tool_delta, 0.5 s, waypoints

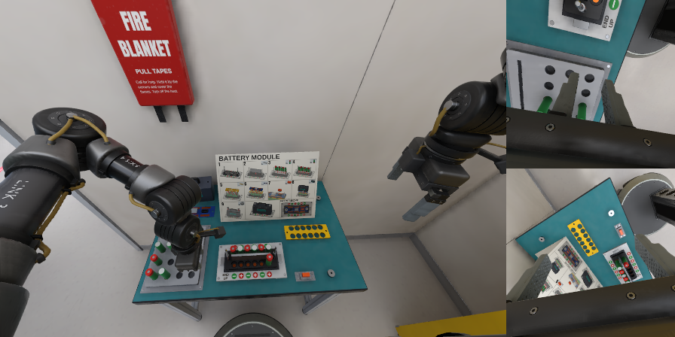R 344 333 252, 0 100 0, -25 0 -97, 110. L -168 585 194, 0 100 0, 5 0 -100, 32. Base. Head -2 45. Camera 708, 0 70 71, 100 0 0

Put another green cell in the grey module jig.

R500500500 L371509523500500500500 B500500500
